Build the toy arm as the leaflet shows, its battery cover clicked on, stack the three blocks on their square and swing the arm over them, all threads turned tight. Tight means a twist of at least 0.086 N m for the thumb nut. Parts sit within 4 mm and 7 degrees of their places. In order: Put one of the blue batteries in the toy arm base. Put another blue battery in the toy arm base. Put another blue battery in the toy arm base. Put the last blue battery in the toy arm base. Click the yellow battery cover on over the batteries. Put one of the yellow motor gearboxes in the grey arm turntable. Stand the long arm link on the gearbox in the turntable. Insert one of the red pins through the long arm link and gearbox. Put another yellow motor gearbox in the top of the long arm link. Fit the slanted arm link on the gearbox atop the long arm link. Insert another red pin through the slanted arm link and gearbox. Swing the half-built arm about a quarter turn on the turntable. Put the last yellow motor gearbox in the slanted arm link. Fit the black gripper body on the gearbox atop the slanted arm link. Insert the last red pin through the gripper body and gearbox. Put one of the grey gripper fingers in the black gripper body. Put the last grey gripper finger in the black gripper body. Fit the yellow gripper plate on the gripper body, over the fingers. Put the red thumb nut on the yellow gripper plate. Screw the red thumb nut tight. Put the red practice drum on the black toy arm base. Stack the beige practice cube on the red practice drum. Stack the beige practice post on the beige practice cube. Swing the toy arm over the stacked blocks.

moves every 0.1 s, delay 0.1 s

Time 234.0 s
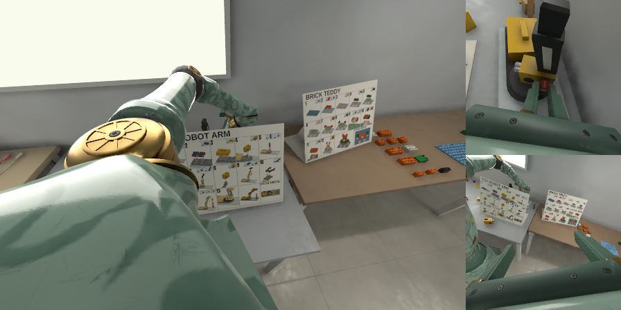C547 R613501227480552583578457546110e599529142 L478624398427567512516500599017e470543360 E562547

L496500501
hold
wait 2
L498500500500500500513
hold
hold
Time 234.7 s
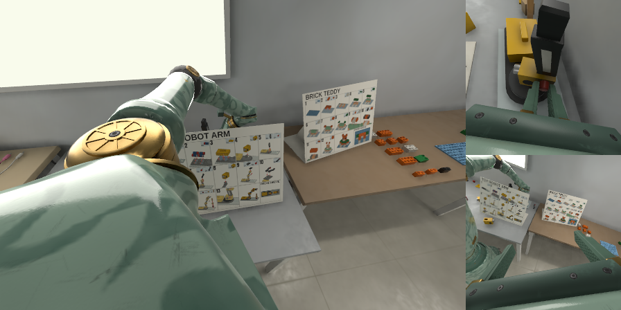C547 R613502227480552583578457546110e599529142 L477624399427568512516500599019e469543360 E562547

hold
hold
hold
L508490498
L518481496500501499500
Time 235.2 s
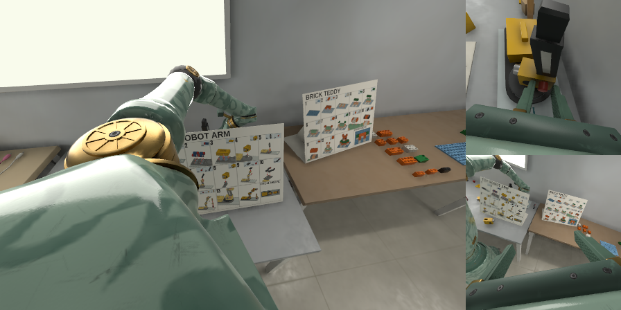C547 R613502227480552583578457546110e599529142 L478623398427567511516500599030e469543360 E562547

L524478493498504493500
L526478490495507486500
L526477487492510481500
L528475485491512477500
L529474484491512476500
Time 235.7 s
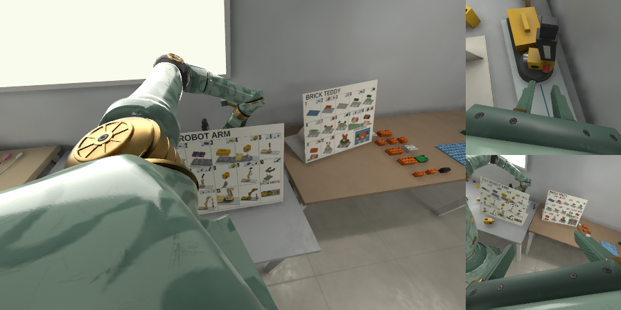C547 R613501227480552583578457546110e599529142 L492611393447584513529503596030e462537360 E562547

L529475484490512476500
L530474483490513475500
L530473483491513475500
L530472483493513475500
L530471483496513475500
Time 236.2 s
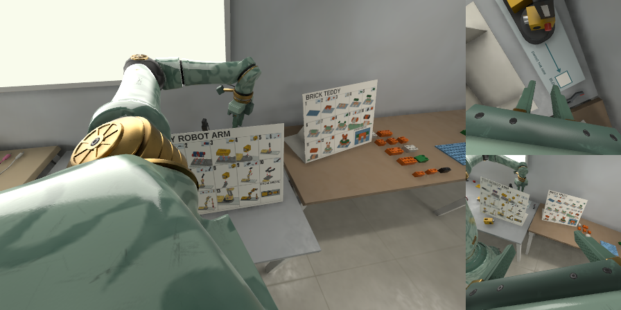C547 R613501227480552583578457546110e599529142 L508596384493600506552499585030e446537356 E562547

L531471483498513474500
L531470483500513473500
L530469484501513473500
L530469484501513473500
L529469483501513474500e489510493
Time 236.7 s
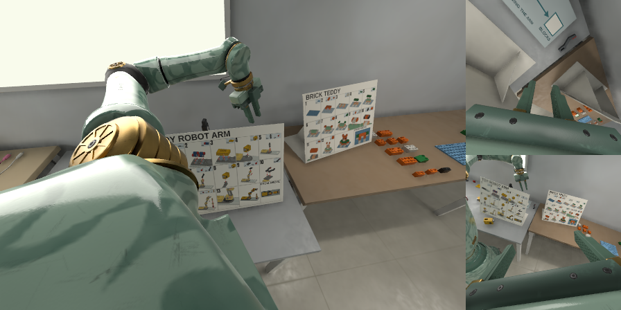C547 R613501227480552583578457546110e599529142 L524581376537593502565473571030e435539352 E562547

L526470484501512476500e492510494
L521476488500510480500e495507496
L515483491500507485500
L507492495
L502498499499501498500
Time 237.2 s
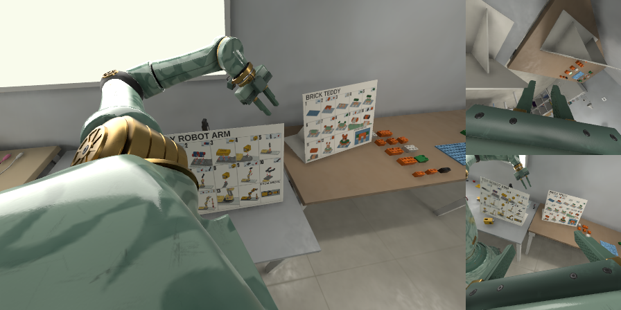C547 R613501227480552583578457546110e599529142 L537567369570571493561445557030e432543349 E562547

hold
hold
hold
B500500506
B500500516
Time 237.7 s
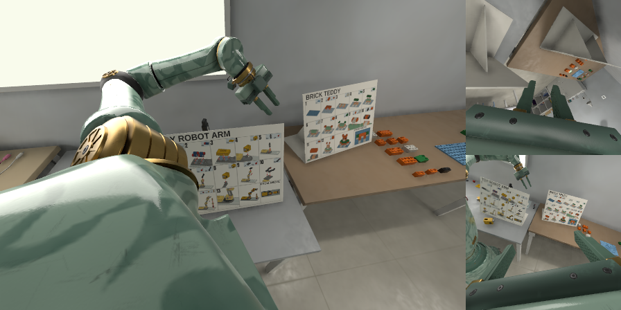C547 R613501227480552583578457546110e599529142 L537567369571570492561445557030e432543349 E562547

B500500527
B500500538
B500500548
B500500557
B500500563
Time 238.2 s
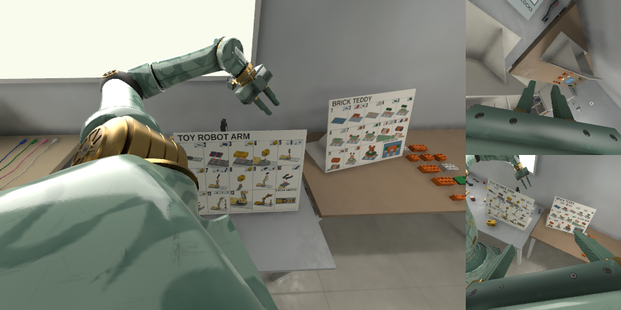C547 R613502227480552583578457546110e597529139 L537567369571570492561445557030e434543350 E562547

B500500570
B500500573
B500500576
B500500576
B500499576
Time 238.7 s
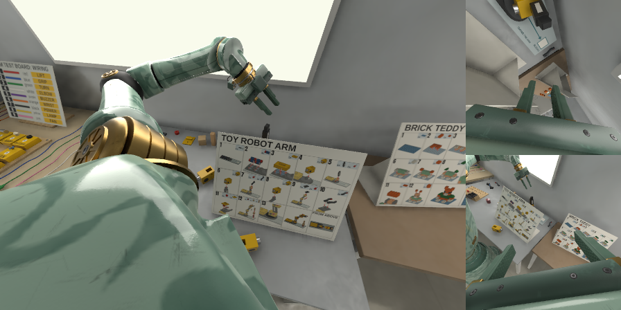C547 R613502227480552583578457546110e597529138 L537567369571570492561445557030e435543350 E562547

B500499574
B500500567
B500500561
B500500554
B500500545
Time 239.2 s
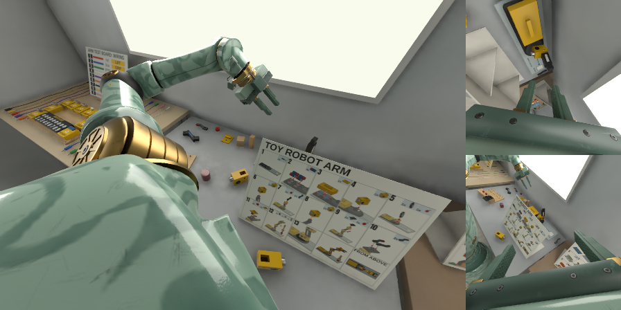C547 R613501227480553583578457546110e598529139 L537567369571570492561445557030e434543350 E562547

B500500533
B500500524
B500500512
hold
hold
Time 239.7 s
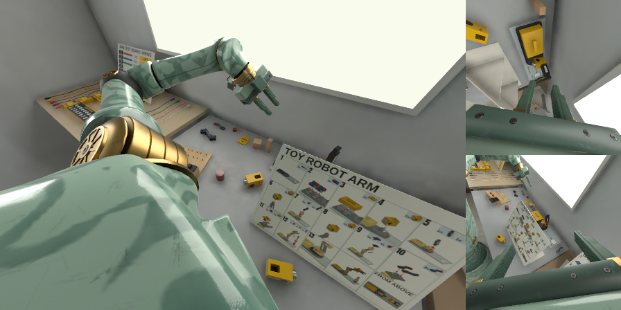C547 R613501227480553583578457546110e599529142 L537567369571570492561445557030e431543349 E562547

E497501
E480503
E450508
E416514
E388518
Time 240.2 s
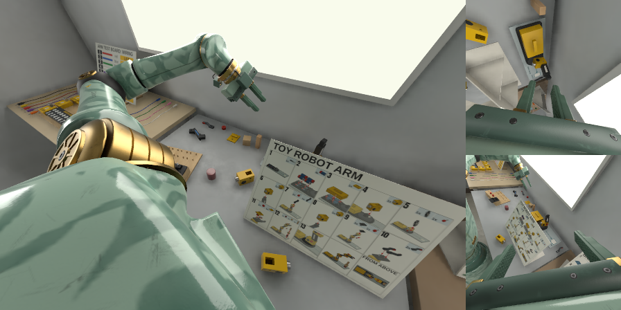C548 R613501241470552580572457555110e609528155 L520566372571570500554445564030e417543340 E555548

E374521
E375520
E392518
E423513
hold
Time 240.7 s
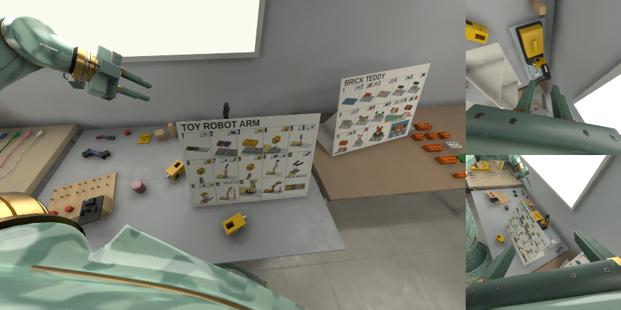C554 R585499305429552547525457587110e634526234 L433564356557570543505445584030e369541269 E518554

hold
hold
hold
hold
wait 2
L509491492501505505500
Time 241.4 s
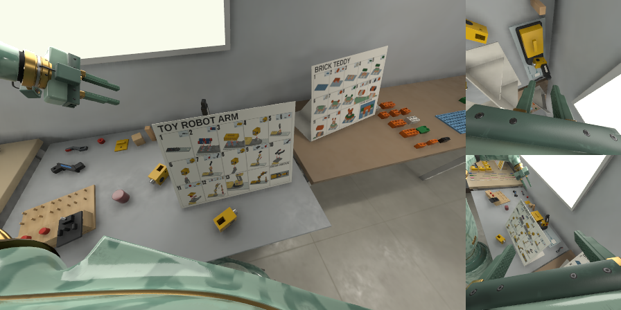C555 R578499314424552539517457589110e633526247 L421564349553570548497445584030e366541256 E513555

L519482484503510511500
L528477478503513515500
L533478474503515516500
L537484471502519516500
L539491469501522516500
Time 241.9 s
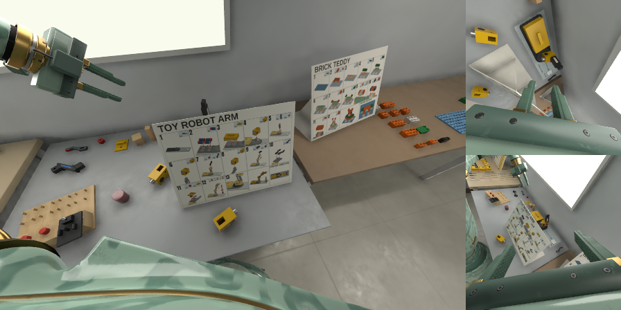C555 R578499314424552539517457589110e633526247 L432555340546578542523444579030e367536261 E513555

L541496467499523515500
L542499466499523514500
L542500467499523513500e517471530
L542501466499523514500
L541501466499522514500
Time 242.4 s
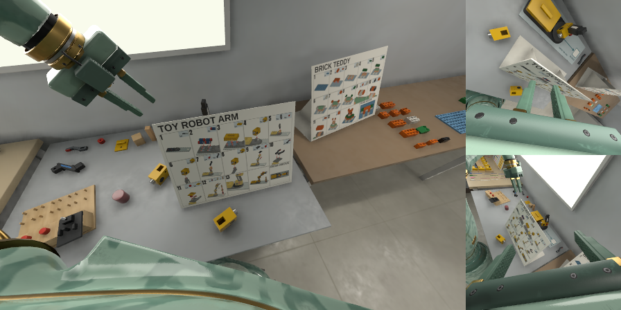C555 R578499314424553539517457589110e633526247 L455553322535590525568457559030e374524276 E513555

L541501467498522513500
L542501467498522513500e545462536
L541502467499522513500e552463533
L539507468499523514500e558468531
L536514470498525514500e563477529
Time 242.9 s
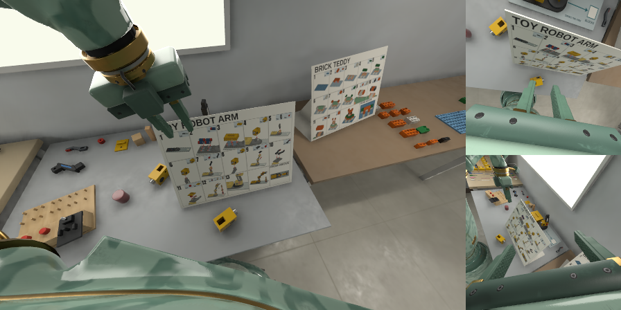C555 R578499314424553539516457589110e633526247 L479554303515598512596483521030e395503296 E513555

L531524474494526511500e556492526
L525534478491525509500
L518543482490525507500
L512549486489524505500
L510552488488524505500
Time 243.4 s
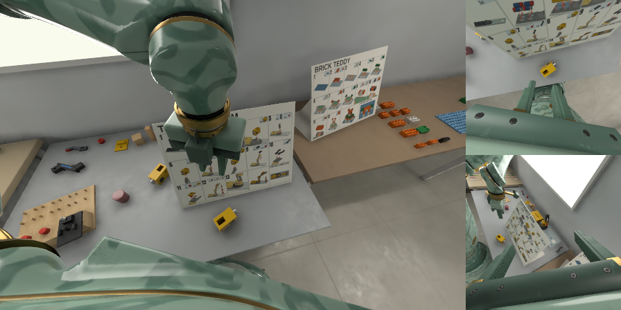C555 R578499314425553539517457589110e633526247 L493572291497600497597502474030e425501310 E513555

L509552489489523506500
L508552489490523506500
L507550490490523505500
L507548490490522505500
L507546491491520505500
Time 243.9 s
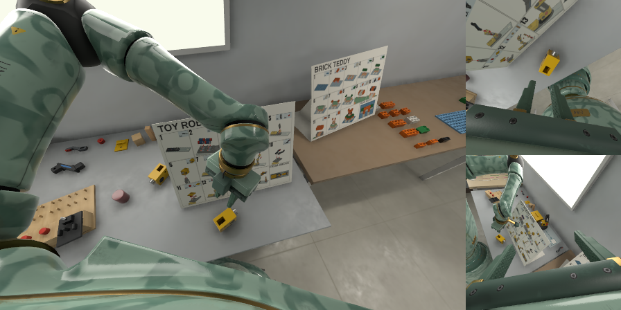C555 R578499314425553539517457589110e633526247 L498601285480596481575503434030e445518319 E513555

L505536493493516504500
L503524495496511502500
L501513497498506501500
hold
hold
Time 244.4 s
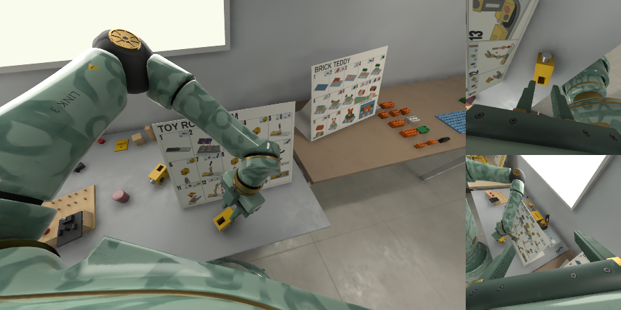C555 R578499314424552539516457589110e633526247 L500616282469592477559500419030e458530319 E513555

hold
hold
L500499500500500499534
hold
hold
hold
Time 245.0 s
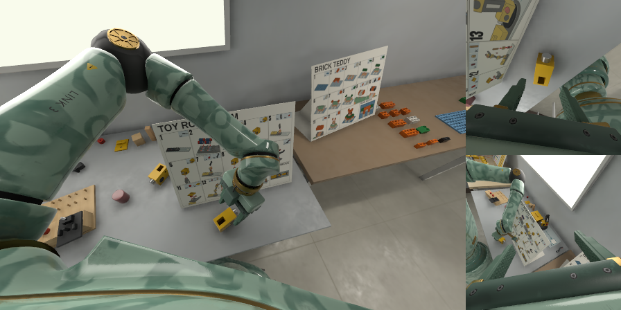C555 R578499314424552539517457589110e633526247 L500615283470593477559499419064e458530319 E513555

L500502500
L499511500501499500500
L499521500501498500500
L499526501
L498526500501498499500
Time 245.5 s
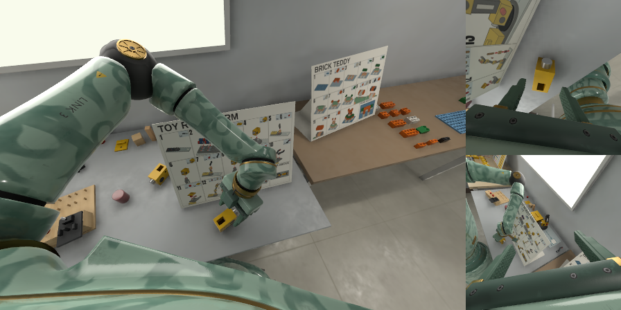C555 R578499314424552539517457589110e633526247 L500622283470593477560500420064e458533319 E513555

L498522499
L497517498
L497514497500500500500
L496512497
L497507498
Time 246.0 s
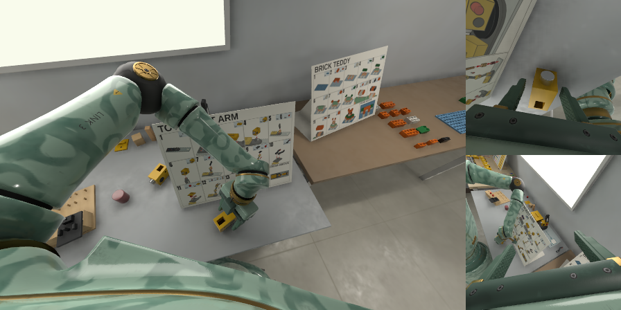C555 R578499314424552539517457589110e633526247 L498633282471593477561500421064e459541319 E513555

hold
hold
hold
L500499500500500500460
L500499500500500500460
L500500500500500500460
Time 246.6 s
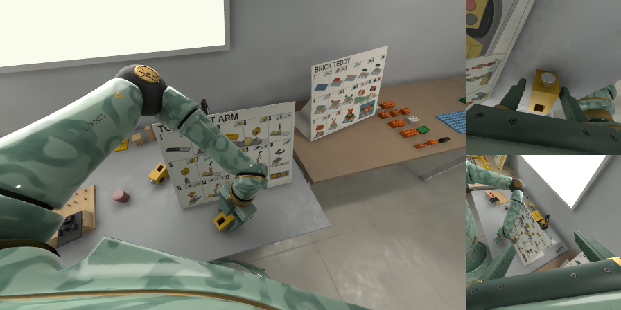C555 R578499314424552539517457589110e633526247 L498634282471593477561500421049e459543319 E513555

L500500499500500500490
L500493499500500500490
L499482500500500500490
L499471502500503499500
L499465505500509498500
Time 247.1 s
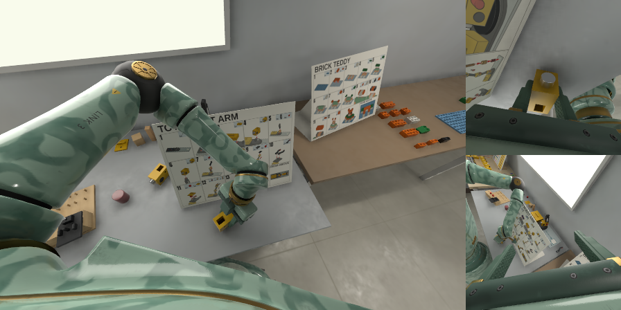C555 R578499314424552539517457589110e633526247 L498630282471593477561500421037e458540319 E513555

L498460507500514498500
L498454509500517497500
L498452509500518496500
L498451509500518497500
L498451509500518497500
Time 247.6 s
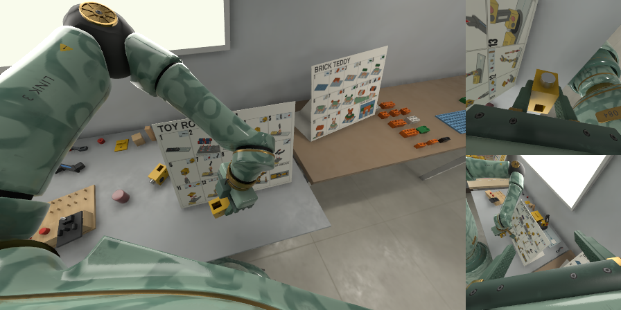C555 R578499314424552539517457589110e633526247 L497607286473595486539497408037e453521319 E513555

L498451510500518497500
L498452510500518497500
L498451509500518496500
L499451509500518496500
L499451510500519497500e483467481
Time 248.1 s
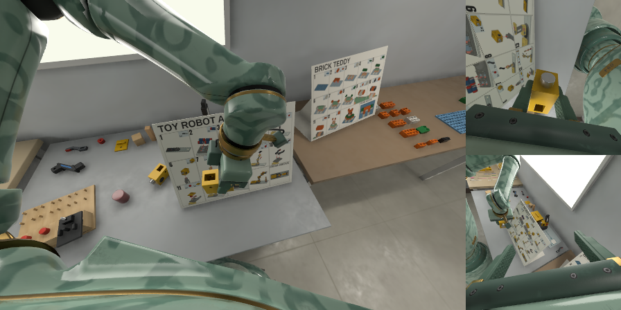C555 R578499314424552539517457589110e633526247 L496580291476597496504497400037e444501313 E513555

L498452511500519497500
L498455512500518496500
L497460517500518497500
L495467523501518498500
L493476529502518499500
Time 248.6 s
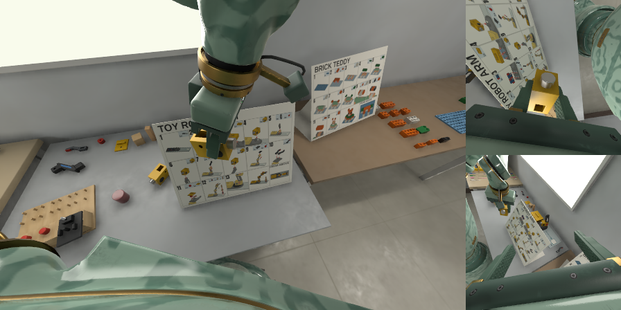C555 R578499314424552539517457589110e633526247 L495555298483599503469498405037e434487303 E513555

L491484536502518500500
L490490542503518500500
L489496547503518500500
L488499549503519501500
L488500550504519501500
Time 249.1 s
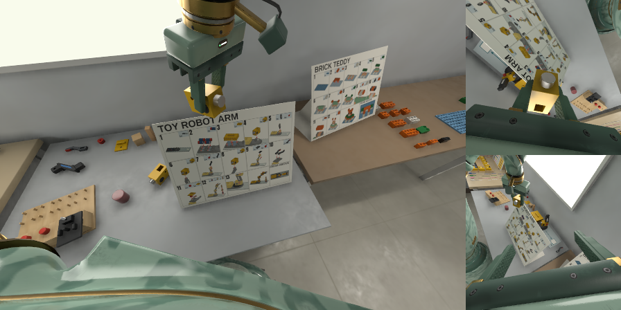C555 R578499314424552539517457589110e633526247 L490547319487598512438501421037e426486301 E513555

L488500549504518500500
L488500550504518500500
L488502548504518501500
L489504547504519501500
L490509544504519501500
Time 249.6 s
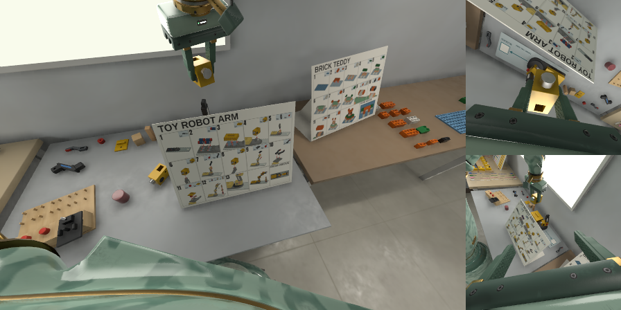C555 R578499314424552539517457589110e633526247 L483547346492597521415504448037e423490303 E513555

L490515540504518501500
L492522536504518501500
L493531532505518502500
L494536528505518503500
L495539526505518503500
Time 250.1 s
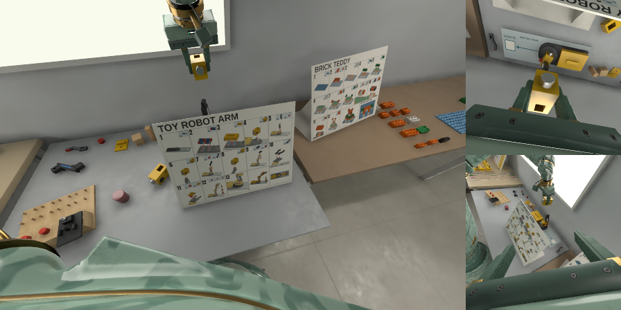C555 R578499314424552539517457589110e633526247 L478556367498596529402504480037e421499308 E513555

L496538525505516502500
L496535526504512502500
L497531529502507501500
L498528533
L497523531
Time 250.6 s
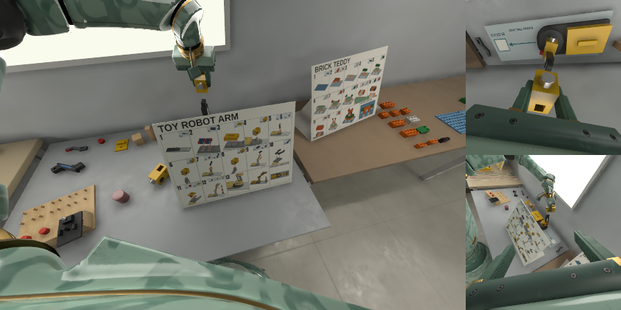C555 R578499314425552539517457589110e633526247 L475576383502594535400500505037e423512314 E513555

L498517526
L499510517
L500505507
L501502501501500500500
hold
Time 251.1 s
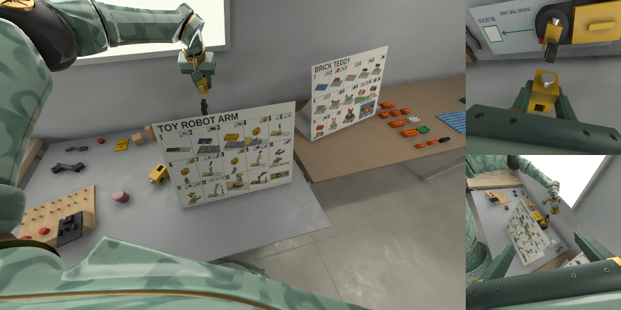C555 R578499314424552539517457589110e633526247 L474584395502593536400500506037e430520318 E513555

L500499499
L499500494501500500500
L498501484502500499500
L497504479502500499500
L497507482
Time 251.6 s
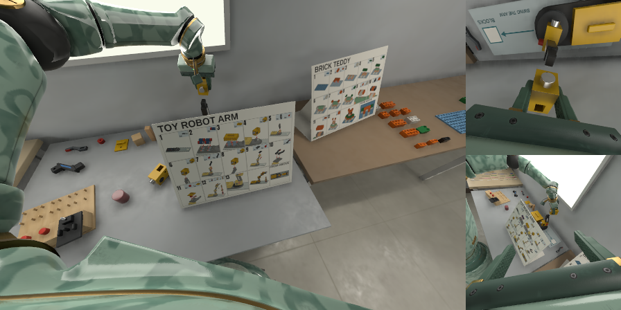C555 R578499314424552539517457589110e633526247 L474584392502593538400500506037e426519317 E513555

L498509489501500500500
L499510495
L500509498
L500508499
L500506500
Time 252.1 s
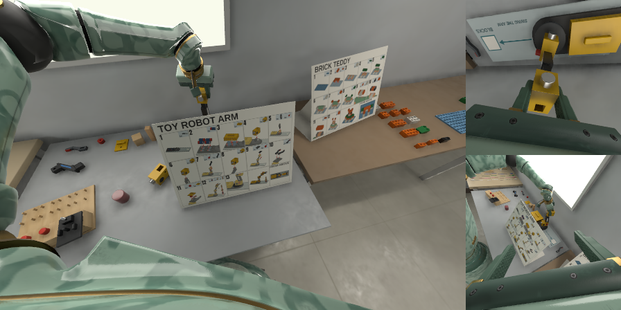C555 R578499314424552539517457589110e633526247 L473589386503592539400500506037e422519316 E513555

hold
hold
hold
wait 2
L499498499
hold
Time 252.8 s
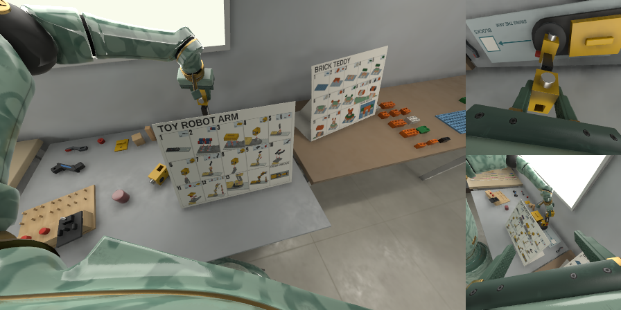C555 R578499314424552539517457589110e633526247 L473591387503592539400500506037e422520316 E513555

hold
hold
L500504499
L500509499
L499510500
L499509500
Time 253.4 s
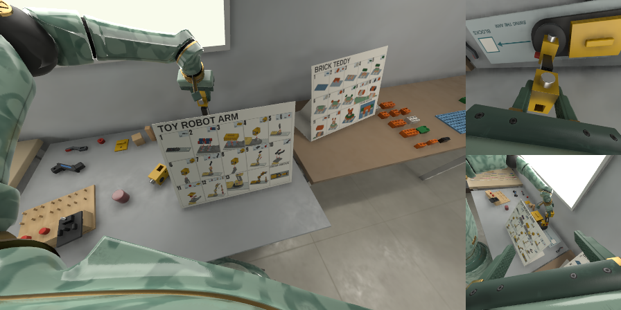C555 R578499314424552539517457589110e633526247 L473593386503592539400500506037e422521316 E513555

L500505499
hold
hold
hold
L501501499500505500500
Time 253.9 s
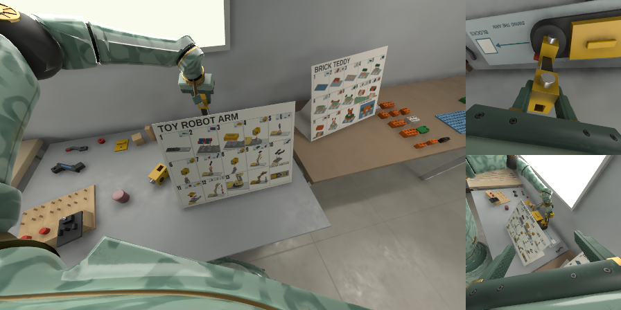C555 R578499314424552539517457589110e633526247 L473595387502592539400500506037e422522317 E513555

L502501499500509500500
L502500499500511500500
L503500499500513499500
L503500498499515499500
L503500498500515499500
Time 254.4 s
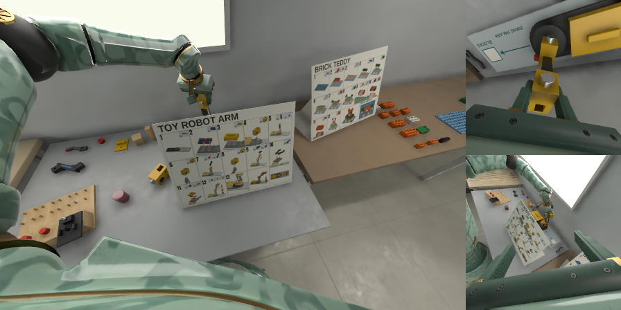C555 R578499314424552539517457589110e633526247 L474595386509592538403500524037e420523316 E513555

L503500498500514499500
L503500498499512500500
L502500498499507500500
hold
L500500498500499499500
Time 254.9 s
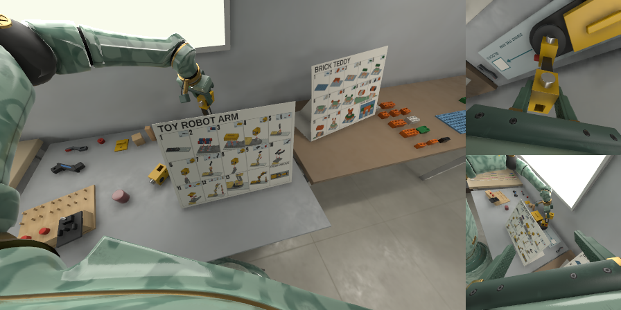C555 R578499314424552539517457589110e633526247 L475595386516592536409500541037e418524316 E513555

L500500499500497499500
L500500499
hold
hold
L500500499499500500516
hold
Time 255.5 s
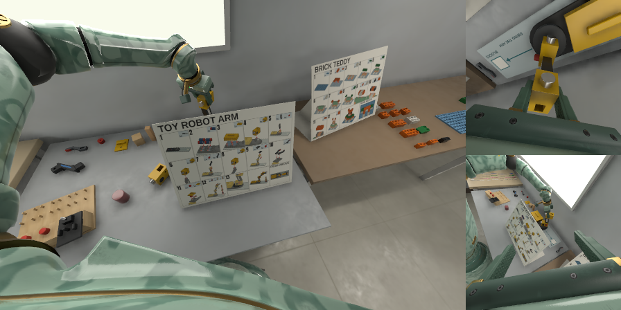C555 R578499314424552539517457589110e633526247 L475595386515592536408500539037e418524316 E513555

hold
hold
hold
hold
hold
hold
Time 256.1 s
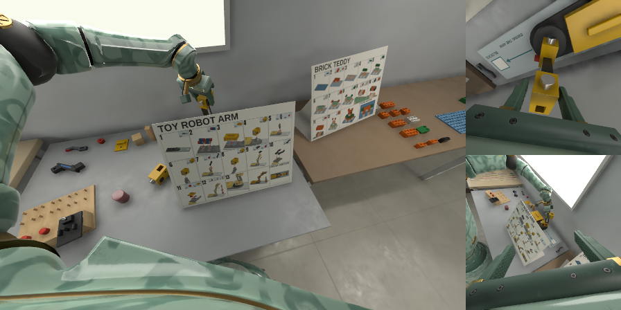C555 R578499314424552539517457589110e633526247 L475595386515592536408500539053e418524316 E513555

hold
hold
L498486495
L495474490
L493468487
L491469487500497498500e486480490
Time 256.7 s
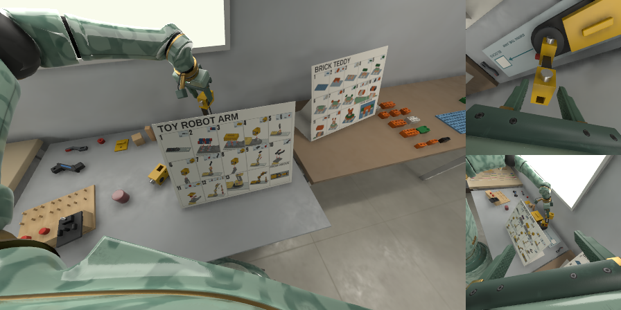C555 R578499314424552539516457589110e633526247 L473588383515592536408500539053e416521314 E513555

L486472486498489493500
L481476485496481488500
L477477485495477485500
L475476485495476484500
L475476484495475483500
